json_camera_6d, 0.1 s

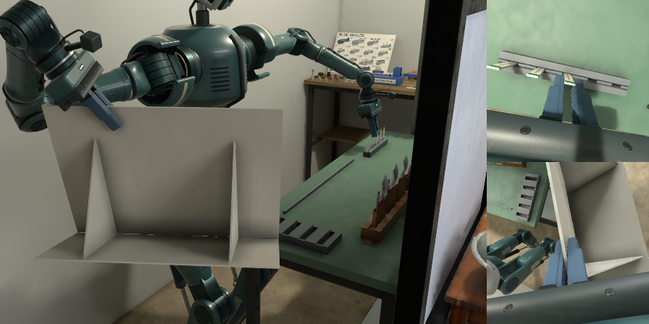R -227 -72 873, 57 69 45, -6 58 -81, 3. L 505 -111 1897, 23 95 20, -55 30 -78, 11. Base. Camera 623, -1 -94 -34
{"right": {"position": [-0.227, -0.072, 0.873], "rotation": [0.822, -0.433, -0.370, -0.063, 0.577, -0.814], "gripper": 0.003}, "left": {"position": [0.505, -0.111, 1.897], "rotation": [0.805, -0.074, -0.589, -0.546, 0.297, -0.783], "gripper": 0.011}, "base": [0.000, 0.000, 0.000]}

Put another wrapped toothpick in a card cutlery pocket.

{"right": {"position": [-0.227, -0.073, 0.873], "rotation": [0.818, -0.439, -0.372, -0.060, 0.578, -0.814], "gripper": 0.000}, "left": {"position": [0.504, -0.126, 1.890], "rotation": [0.804, -0.075, -0.589, -0.546, 0.297, -0.783], "gripper": 0.009}, "base": [0.000, 0.000, 0.000]}
